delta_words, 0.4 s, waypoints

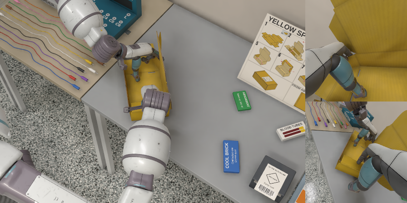R -15 1408 864, 1 100 -3, -4 3 100, 50, tips 21 10 154, 21 107 154, 8 54 93. L -14 1448 1101, 30 95 -4, -75 21 -62, 79, tips 22 11 151, 22 -123 155, 9 -55 93. Base. Camera 1483, 0 84 54, 100 0 0

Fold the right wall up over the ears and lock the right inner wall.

R right 2 down 2 tipnear 1 cw 1 close 1t500501500i501497500m500500499 L right 1 down 16 tipaway 1 close 15t497497501i500510502m501499501 B500500500
